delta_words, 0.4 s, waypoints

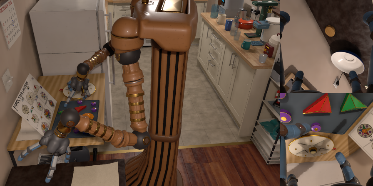R -454 1055 1617, -32 88 34, -85 -43 31, 89, tips 0 -61 179, 146 0 157, 0 47 179, -143 0 161. L -446 947 882, -53 85 -4, 77 50 41, 195, tips 0 110 179, 110 0 179, 0 -110 179, -110 0 179. Base. Camera 1192, 0 55 84, 100 0 0

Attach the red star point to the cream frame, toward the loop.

R right 5 down 45 near 25 tipnear 18 cw 22 tipright 14 close 30t500521500i500500501m500487500r497500497 L up 1 away 1 tipaway 0 B500500500
